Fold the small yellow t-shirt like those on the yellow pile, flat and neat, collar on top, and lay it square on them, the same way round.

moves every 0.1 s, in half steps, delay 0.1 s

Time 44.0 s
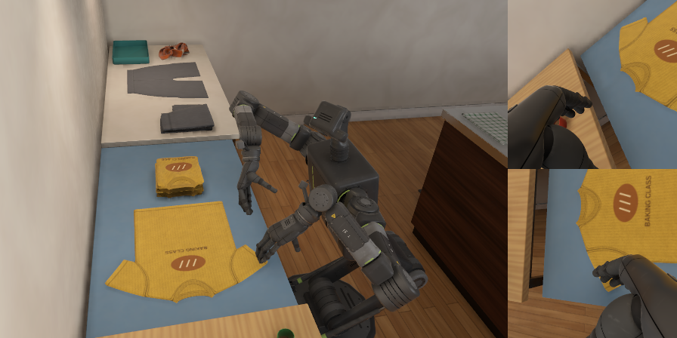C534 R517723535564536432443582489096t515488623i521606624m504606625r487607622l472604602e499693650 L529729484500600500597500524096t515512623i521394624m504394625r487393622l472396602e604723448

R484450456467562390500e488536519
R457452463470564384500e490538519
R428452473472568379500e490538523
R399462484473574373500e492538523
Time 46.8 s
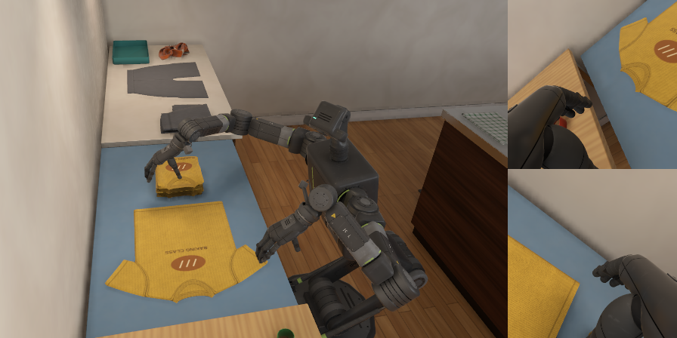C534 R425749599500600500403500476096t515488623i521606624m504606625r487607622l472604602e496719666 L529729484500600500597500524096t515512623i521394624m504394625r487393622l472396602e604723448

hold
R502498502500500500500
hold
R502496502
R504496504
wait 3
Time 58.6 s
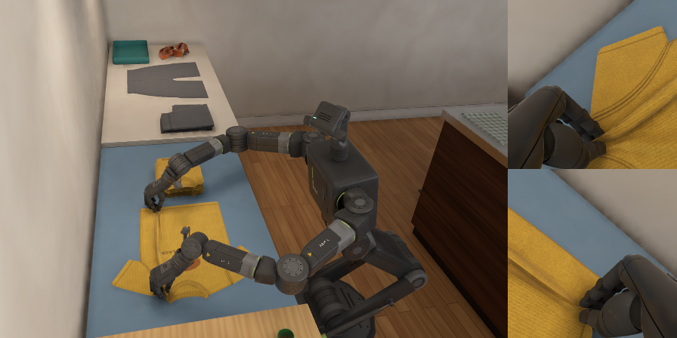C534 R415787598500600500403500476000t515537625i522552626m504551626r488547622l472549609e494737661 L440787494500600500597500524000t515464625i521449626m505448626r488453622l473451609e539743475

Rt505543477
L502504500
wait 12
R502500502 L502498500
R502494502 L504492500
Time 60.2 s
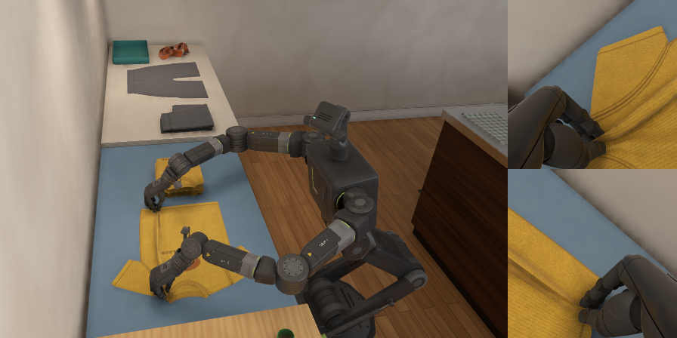C534 R415787598500600500403500476000t516537625i522552626m509552626r488547622l472549609e494737661 L440787494500600500597500524000t515464625i521448626m504448626r488453622l473451609e539743475

R502486502 L504484500
R504476502 L504474500
R504466500 L504466500
R504464500 L504464500
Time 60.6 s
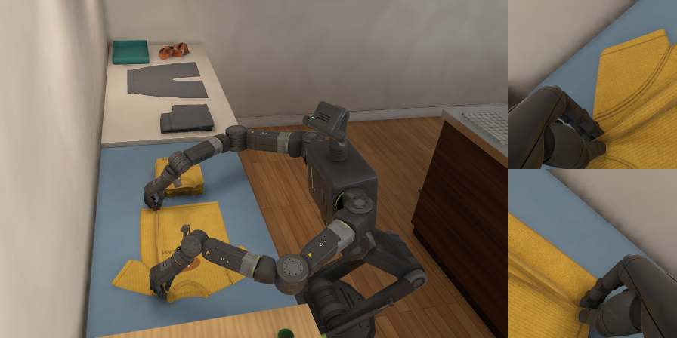C534 R415784598500600500403500476000t516537625i522552626m509552626r488547622l472549609e494735662 L440783494500600500597500524000t515464625i521448626m504448626r488453622l473451609e539742475

R504466500 L504466500
R504468500 L504468500
R502468500 L504468500
R502468500 L502466500
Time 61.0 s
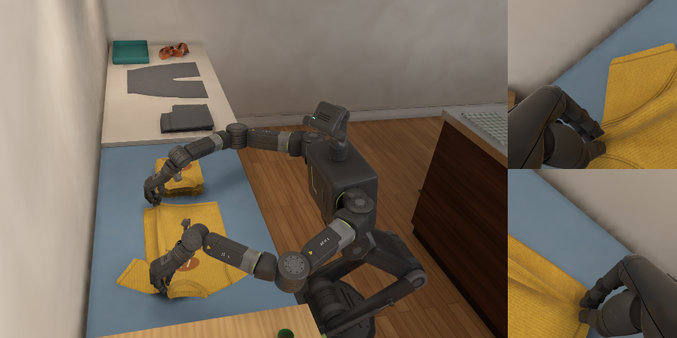C534 R415777598500600500403500476000t516537625i522552626m509552626r488547622l472549609e494733662 L441777494500600500597500524000t515464625i521448626m504448626r488453622l473451609e539739474

R504468500 L502466500
R504468500 L504468500
R504468502 L504470500
R504472502 L504470500
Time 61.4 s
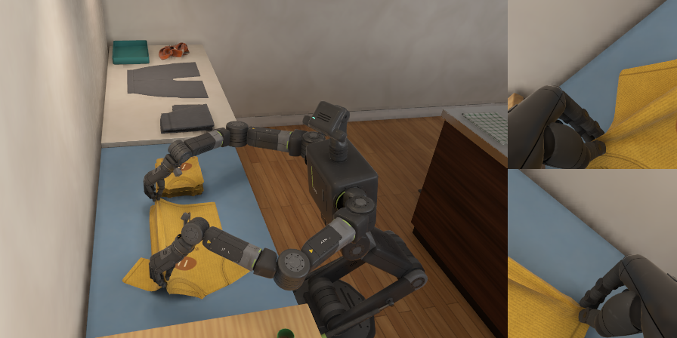C534 R415771598500600500403500476000t516537625i522552626m509552626r488547622l472549609e494730662 L441771494500600500597500524000t515464625i521448626m504448626r488453622l473451609e539737474

R502476500 L502476500
R502482500 L502482502
Le498490502
hold
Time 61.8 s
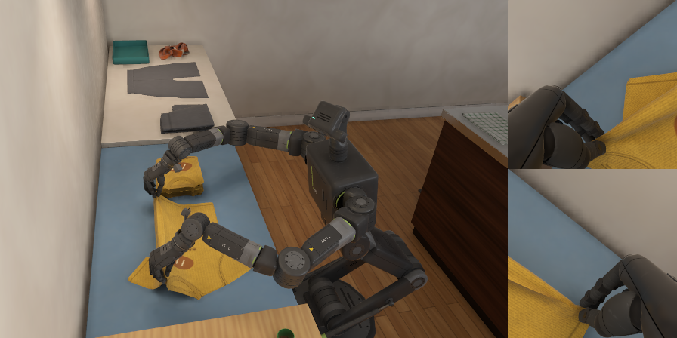C534 R415768598500600500403500476000t516537625i522552626m509552626r488547622l472549609e494729662 L441768494500600500597500524000t515464625i521448626m504448626r488453622l473451609e538735474

hold
hold
R502498500
hold
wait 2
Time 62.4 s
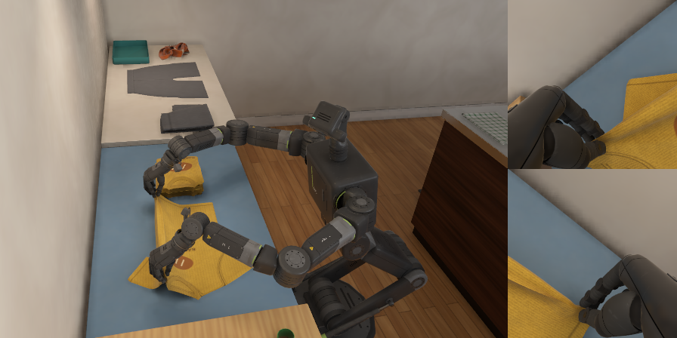C534 R415768598500600500403500476000t516537625i522552626m509552626r488547622l472549609e494729662 L441768494500600500597500524000t515464625i521448626m504448626r488453622l473451609e539734474

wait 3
R502490500 L502490500500500502500
R502482500500500502500 L502482500
R502472500500500504500e502484502 L502470498498500504500
R502466502499500506500 L502464500497500506500
R500454502497500508500 L502454500497500508500
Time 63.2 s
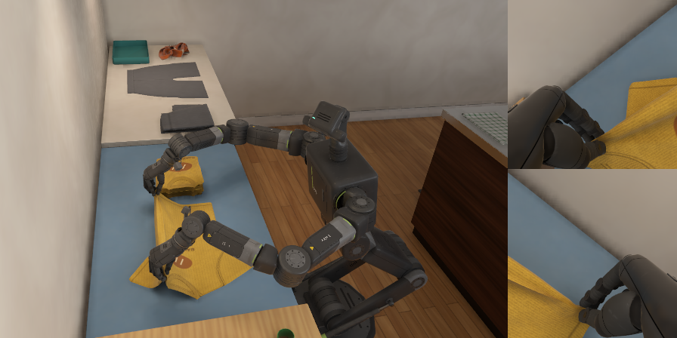C534 R415764598498600500403498476000t516537625i522552626m509552626r488547622l472549609e494726662 L441763494498600499597502524000t515464625i521448626m504448626r488453622l473451609e539733474

R500446502497500508500 L500448500499500508500
R498440500497500510500 L500440498499500510500
R498436500497500512500 L498436498497500510500
R496434500497500512500 L496432498497500512500
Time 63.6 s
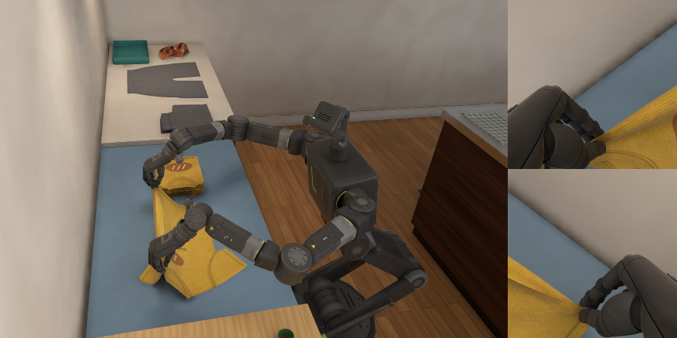C534 R414753598491600498403491476000t516537625i522552626m509552626r488547622l472549609e494723663 L440752494491600498597509524000t515463625i521448626m504448626r488453622l473451609e539729473

R496434500497500512500 L496434500497500512500t505459478
R494434499497500512500 L496434500497500514500
R494436497497500512500e502474496 L496436500497500514500e500472502
R494434497497500514500 L494436499497500514500
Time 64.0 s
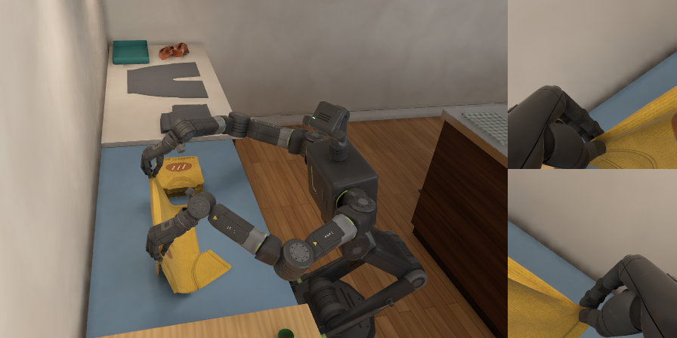C534 R413742598484599496404484477000t516538625i522552626m509552626r488547622l472549609e495718663 L439741493484599496596517524000t515463625i521448626m504448626r488453622l473451609e539724473

R494434497497500514500 L494434497497500512500
R494438499497500514500m496487493 L494436497497500514500
R490436499497500514500 L492436499497500514500
R488436499496500516500 L490436497496500516500
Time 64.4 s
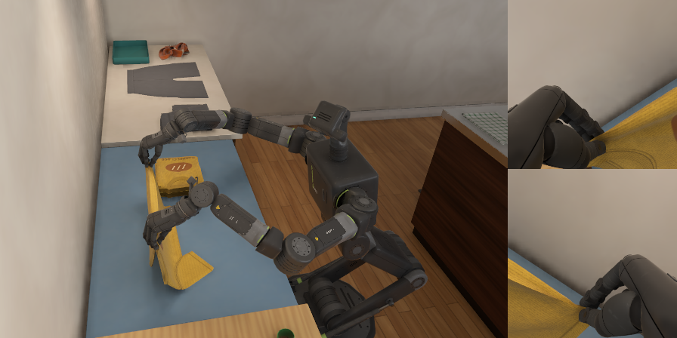C534 R411729597476597494406475477000t514539625i522552626m505552627r488547622l472549609e495714663 L437729493475597494594526523000t515463625i521448626m504448626r488453622l473451609e539720474

R488436497496500516500 L488436497496500516500
R488438497496500516500m502486493 L486438495496500516500
R486436497496500516500e499478486 L486438497496500516500
R484438496496500516500i497477488e500476484 L484438494496500516500e491474513
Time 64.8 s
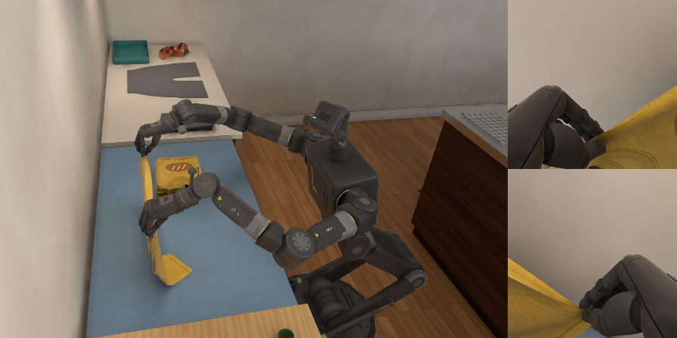C534 R407717597466593491409464478000t512540625i522550625m501552627r488547622l472549609e495710661 L433717492465593492591536522000t515463625i521448626m504448627r488453622l473451609e538716476

R482438496496500516500t508540478e500478482 L482436496494500516500
R482436496496500518500e500482482 L482436494494500516500
R482440496496500518500i497477488e496486478 L482440494496500518500
R480444496496500516500e498486478 L482444494496500518500
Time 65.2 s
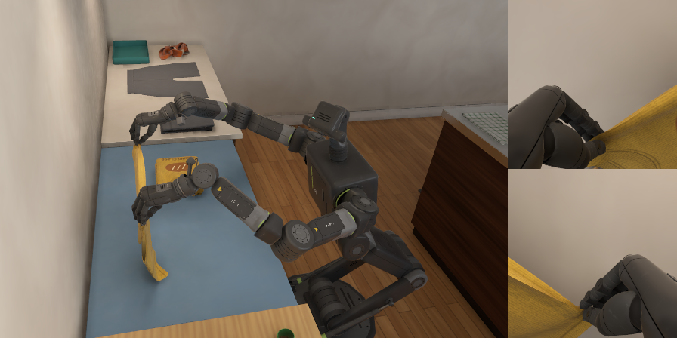C534 R403704595454588489414453479000t512541624i521550625m501552627r488547622l472549609e495706658 L428703491455588489586547521000t515463625i521448626m504447627r488453622l473451609e537711478

R480448496496500516500e498486478 L482448494496500516500
R484456496497500514500e500488482 L486458497497500512500
R488460497497500512500 L488458497497500512500
R494472499497500508500m504485492 L492474497497500510500
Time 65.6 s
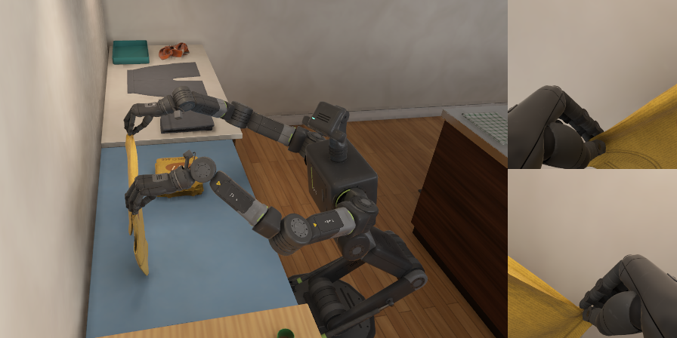C534 R399695594447584487419446480000t512541624i522549625m501553627r488547622l472549609e495703655 L425695490447584487582554520000t515463625i521448626m504447627r488453622l473451609e535708481

R494480499499500506500 L494480497
R498488500 L498488500500500504500
R500494500
hold
